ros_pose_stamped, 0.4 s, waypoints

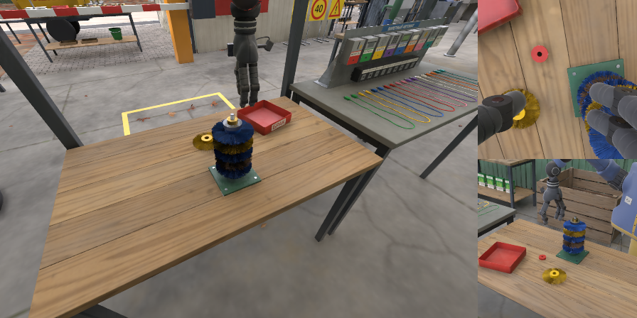R 755 -46 255, 1 0 -100, -98 -19 -1, 65, tips 0 -44 176, 15 43 178, -15 43 178. Camera 139 -6 535, 73 -3 -68, -4 -100 0
pose: {position: {x: 0.7546, y: -0.0460, z: 0.2545}, orientation: {x: -0.770, y: 0.638, z: -0.003, w: 0.002}}
gripper: {position: 0.0647}
thumb: {thumb_x: 0.0000, thumb_y: -0.0443, thumb_z: 0.1764}
index: {index_x: 0.0152, index_y: 0.0426, index_z: 0.1779}
middle: {middle_x: -0.0152, middle_y: 0.0431, middle_z: 0.1778}

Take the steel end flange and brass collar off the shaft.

pose: {position: {x: 0.6744, y: -0.0188, z: 0.3082}, orientation: {x: -0.771, y: 0.637, z: -0.001, w: -0.002}}
gripper: {position: 0.0644}
thumb: {thumb_x: 0.0000, thumb_y: -0.0448, thumb_z: 0.1764}
index: {index_x: 0.0152, index_y: 0.0422, index_z: 0.1778}
middle: {middle_x: -0.0152, middle_y: 0.0428, middle_z: 0.1778}
